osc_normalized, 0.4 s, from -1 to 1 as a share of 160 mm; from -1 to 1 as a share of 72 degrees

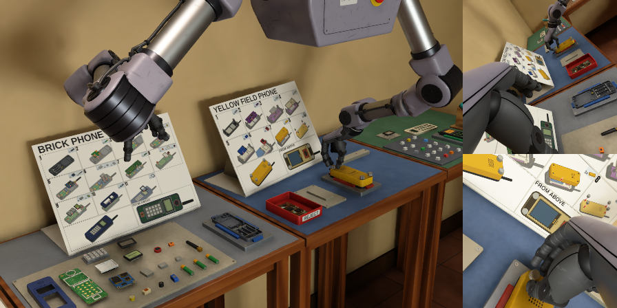R 306 -393 59, -1 -1 -100, 100 4 -1, 19, tips 15 30 124, 22 64 126, 5 64 125, -11 40 66, -27 38 59. L 319 281 289, 0 -17 -98, -18 97 -17, 96, tips 15 12 123, 26 -105 124, 5 -106 125, -16 -106 122, -40 -102 103. Base. Camera -832 924 767, 73 -58 -36, -63 -78 -3

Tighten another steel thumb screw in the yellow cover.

[-0.004, -0.007, -0.002, -0.001, 0.002, 0.554, 0.60, 0.000, 0.000, 0.000, 0.000, 0.000, 0.000, 0.000, 0.000, 0.000, 0.000, 0.000, 0.000, 0.000, 0.000, 0.000, 0.000, 0.000, 0.000, 0.000, 0.000, 0.000, -1.00, 0.000, 0.000, 0.000, 0.000, 0.000, 0.000, 0.000, 0.000, 0.000, 0.000, 0.000, 0.000, 0.000, 0.000, 0.000, 0.000, 0.000, 0.000]
